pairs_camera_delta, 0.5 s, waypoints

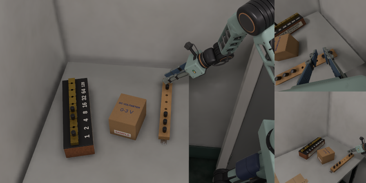R 136 -61 1452, -68 33 66, 31 -68 66, 26. Base. Camera 1907, 0 -69 -72

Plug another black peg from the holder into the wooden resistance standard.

position x=+5 y=+30 z=+37 rotation rx=+0.1 ry=+0.2 rz=+0.0 | base forward=+0 left=+0 turn_left=+0.0
